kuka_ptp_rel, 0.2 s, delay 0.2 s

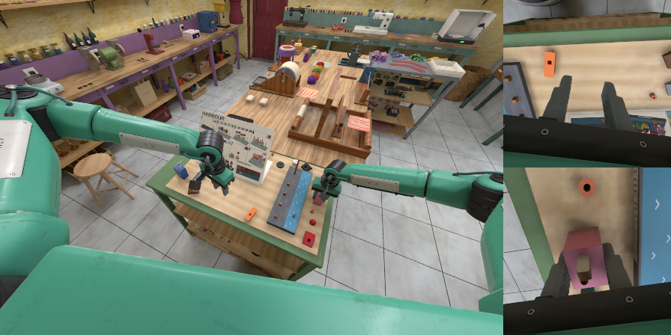R joints 76 41 -111 88 -101 59 -112, 584 -256 39, 0 1 -100, 27 96 1, 36. L joints 98 44 -113 125 -96 72 -129, 452 168 234, 1 0 -100, 50 87 0, 36. Torso joints 817. Base. Camera 132 11 754, 64 9 -76, 14 -99 0

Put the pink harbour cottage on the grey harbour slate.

R: PTP_REL {A1 3.45, A2 1.19, A3 -0.02, A4 4.74, A5 0.75, A6 2.64, A7 2.61}
R: GRIP(25.7)
L: PTP_REL {A1 0.05, A2 0.04, A3 0.02, A4 0.10, A5 0.01, A6 0.03, A7 0.05}
